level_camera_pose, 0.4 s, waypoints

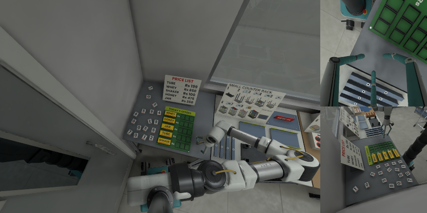R 320 1104 226, 0 100 0, 25 0 97, 66, tips 0 -39 199, 34 20 199, -34 20 199. Base. Camera 1154, -1 89 46, 100 1 0
R580776307500600500525500597066t500500500i500500500m500500500 B500500500

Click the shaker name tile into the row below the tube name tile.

R561769310500600501524499597066
